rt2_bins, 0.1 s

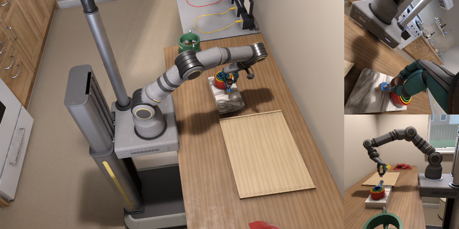R 447 145 161, 5 8 -100, -91 42 -1, 21, tips 14 21 105, 17 55 106, 4 54 105. Base. Camera 187 -777 1131, -2 62 -78, 99 -10 -10

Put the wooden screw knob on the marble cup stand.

0 128 128 127 123 131 128 234 128 128 128 128 128 128 128 128 128 128 128 128
